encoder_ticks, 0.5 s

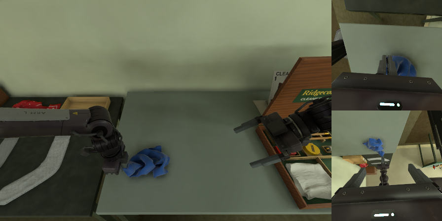R joints 86 87 -88 111 -64 47 30, 395 -247 267, -6 79 -61, -100 -8 0, 110. L joints 94 43 -120 111 -63 -7 63, 411 185 70, 1 0 -100, 100 -4 1, 3. Torso joints 828. Base. Head 0 46. Camera 137 -1 690, 70 0 -72, 0 -100 0
3022,3032,1046,3308,1316,2587,2387,110,3119,2541,680,3310,1333,1966,2762,3,828,0,0,2048,2049,2568

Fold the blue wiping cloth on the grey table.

3035,3032,1033,3308,1317,2587,2388,110,3227,2507,736,3382,1245,2066,2666,6,828,0,0,2048,2047,2568
